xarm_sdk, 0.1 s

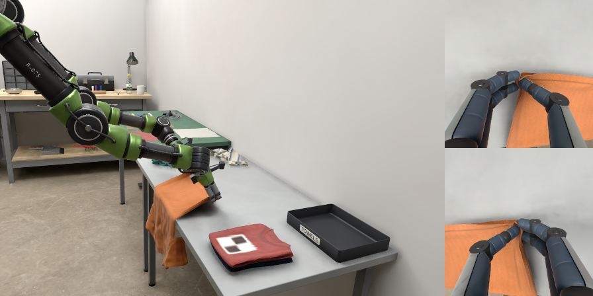R 729 -128 864, 47 16 -87, 0 -98 -17, 0, tips 0 -6 143, 12 7 145, -12 6 145. L 729 165 864, 47 -15 -87, 0 -98 17, 0, tips 0 8 143, 12 -7 145, -12 -7 145. Base. Camera 269 -1192 1372, 40 88 -27, 91 -40 5
right.set_servo_cartesian([729.2, -127.6, 863.7, -168.6, -27.8, -5.2])
right.set_gripper_position(0)
right.move_thumb(0.0, -6.4, 142.8)
right.move_index(11.5, 6.8, 145.4)
right.move_middle(-11.5, 6.3, 145.3)
left.set_servo_cartesian([728.7, 165.2, 864.4, 168.7, -27.9, 5.4])
left.set_gripper_position(0)
left.move_thumb(0.0, 7.5, 142.6)
left.move_index(11.5, -6.8, 144.9)
left.move_middle(-11.5, -6.8, 145.4)
base.move(0.0, 0.0, 0.0)

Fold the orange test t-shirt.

right.set_servo_cartesian([731.6, -127.7, 862.0, -168.6, -27.6, -5.2])
right.move_thumb(0.0, -0.1, 139.8)
right.move_index(11.5, 0.4, 143.0)
right.move_middle(-11.5, 0.7, 142.1)
left.set_servo_cartesian([731.0, 165.1, 862.7, 168.7, -27.6, 5.4])
left.move_thumb(0.0, 2.9, 140.6)
left.move_index(11.5, -2.6, 143.1)
left.move_middle(-11.5, -2.2, 143.5)
base.move(22.2, 0.0, 0.0)
